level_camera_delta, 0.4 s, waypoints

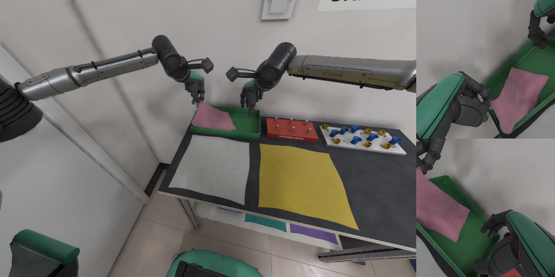R 134 318 445, 0 100 -1, -6 1 100, 49, tips 13 14 125, 25 78 125, 4 78 125, -10 41 65, -22 40 58. L -55 297 479, 0 100 0, -38 0 -93, 0, tips 16 -51 118, 25 -55 126, 4 -30 114, -10 -43 56, -22 -42 51. Base. Head 14 35. Camera 444, -4 73 68, 100 5 0

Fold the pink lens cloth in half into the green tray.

R485526519501483501499t500501500i500500500m500500500r500499501l501499502 L501504510500503500500t505476484i493526487m500501499r499501500l501500501 B500500500
